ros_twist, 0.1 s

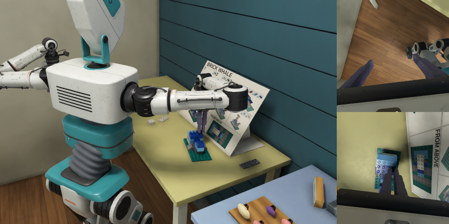R 401 -322 872, 0 0 -100, 62 -79 0, 8. L 220 440 973, 0 0 -100, 0 -100 0, 128. Base. Camera -715 -742 1569, 78 42 -45, 48 -88 1

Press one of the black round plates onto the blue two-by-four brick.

right_twist: {linear: {x: -0.008, y: 0.006, z: -0.001}, angular: {x: 0.00, y: 0.00, z: 0.15}}
right_gripper: {position: 0.000}
left_twist: {linear: {x: 0.000, y: 0.000, z: 0.000}, angular: {x: 0.00, y: 0.00, z: 0.00}}
left_gripper: {position: 0.128}
cmd_vel: {linear: {x: 0.000, y: 0.000}, angular: {z: 0.00}}
